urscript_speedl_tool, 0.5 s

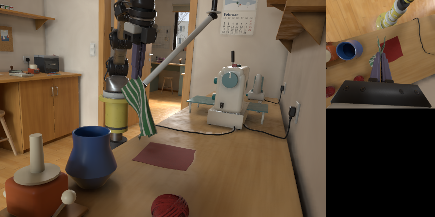R -70 64 692, -8 96 28, 70 -15 70, 2. Camera 341, 1 22 97, 100 -6 0

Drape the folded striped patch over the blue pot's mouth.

speedl(in_tool([0.035, -0.108, 0.005, -0.05, -0.13, 0.34]), a=5)
rq_move(255)
